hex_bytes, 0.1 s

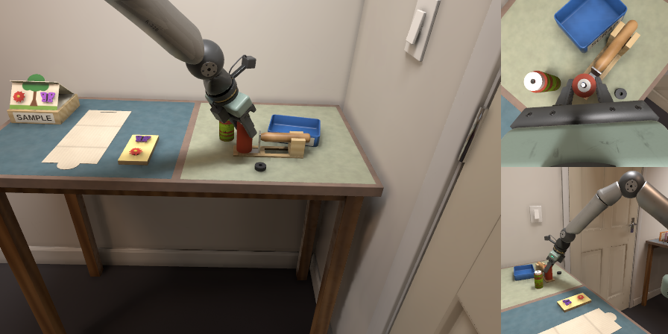R 1 398 780, 38 85 36, 69 0 -73, 39. Base. Camera 466, 2 55 84, 100 -4 0

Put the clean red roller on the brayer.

8008067FE80080080086B800800800
